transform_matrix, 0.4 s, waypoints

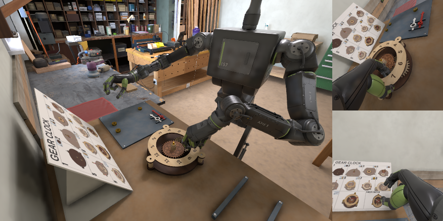R 562 -363 1028, 73 37 -57, 68 -45 58, 32, tips 15 23 124, 24 70 126, 7 70 125, -10 40 66, -22 39 59. L 468 46 900, -1 3 -100, -62 78 3, 25, tips 17 -27 124, 24 -67 125, 7 -67 124, -10 -43 56, -22 -42 51. Base. Camera 886 252 1362, -63 -55 -54, -67 75 2
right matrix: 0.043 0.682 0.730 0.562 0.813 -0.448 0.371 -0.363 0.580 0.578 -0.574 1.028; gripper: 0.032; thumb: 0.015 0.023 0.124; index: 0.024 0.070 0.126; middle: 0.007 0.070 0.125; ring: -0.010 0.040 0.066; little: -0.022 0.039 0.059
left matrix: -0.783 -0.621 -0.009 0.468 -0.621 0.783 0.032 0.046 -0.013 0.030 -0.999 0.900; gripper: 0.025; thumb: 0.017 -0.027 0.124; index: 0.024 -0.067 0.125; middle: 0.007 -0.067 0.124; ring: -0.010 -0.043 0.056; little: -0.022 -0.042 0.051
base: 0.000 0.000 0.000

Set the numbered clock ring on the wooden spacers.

right matrix: 0.043 0.682 0.730 0.562 0.814 -0.448 0.371 -0.363 0.580 0.578 -0.574 1.029; middle: 0.007 0.071 0.126; little: -0.021 0.039 0.059
left matrix: -0.783 -0.621 -0.011 0.468 -0.621 0.783 0.035 0.047 -0.013 0.035 -0.999 0.893; gripper: 0.000; thumb: 0.019 -0.063 0.110; index: 0.022 -0.047 0.119; middle: 0.005 -0.050 0.118; ring: -0.010 -0.042 0.056; little: -0.022 -0.041 0.052
